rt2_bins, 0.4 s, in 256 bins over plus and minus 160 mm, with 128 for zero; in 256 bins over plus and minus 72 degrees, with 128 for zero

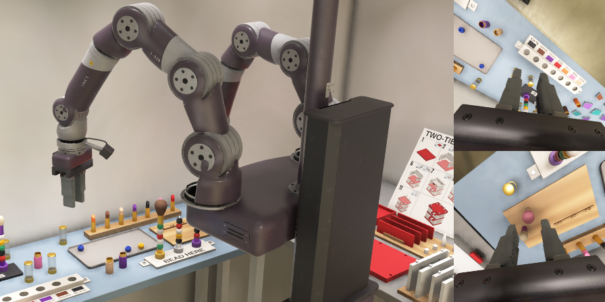R 404 -171 125, 0 1 -100, 46 89 1, 37. L 395 310 242, -1 0 -100, -34 94 0, 26. Base. Camera -882 1168 902, 64 -69 -33, -72 -69 5

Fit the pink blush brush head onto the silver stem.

0 128 127 107 128 128 132 155 128 128 128 128 128 128 183 128 128 128
